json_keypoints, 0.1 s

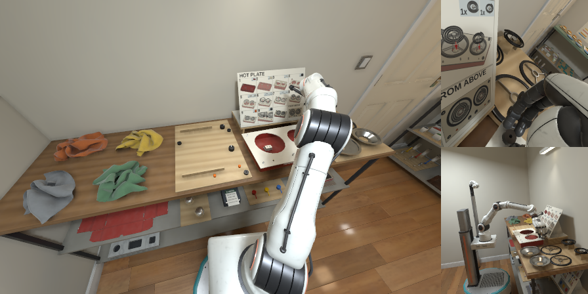R 708 -434 92, 0 0 -100, 35 -94 0, 14, tips 8 50 174, 35 85 176, 9 85 177, -14 61 79, -31 59 72. Base. Head -5 45. Camera 23 148 622, 70 -6 -71, -9 -100 0
{"arm": {"points": [708.5, -433.7, 211.8, 701.9, -418.1, 91.8, 713.8, -449.5, 91.7], "thumb": [7.7, 50.2, 173.6], "index": [35.2, 85.2, 176.4], "middle": [8.8, 85.0, 176.5], "ring": [-14.3, 61.1, 79.5], "little": [-31.1, 59.3, 72.4]}, "base": [0.0, 0.0, 0.000], "head": [-0.087, 0.787]}

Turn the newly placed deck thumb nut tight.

{"arm": {"points": [708.9, -433.0, 212.0, 699.3, -409.4, 92.1, 717.1, -456.7, 92.0], "thumb": [15.7, 38.2, 175.6], "index": [35.2, 96.2, 177.4], "middle": [8.8, 95.0, 177.5], "ring": [-14.3, 59.1, 85.5], "little": [-30.1, 56.3, 76.4]}, "head": [-0.087, 0.784]}
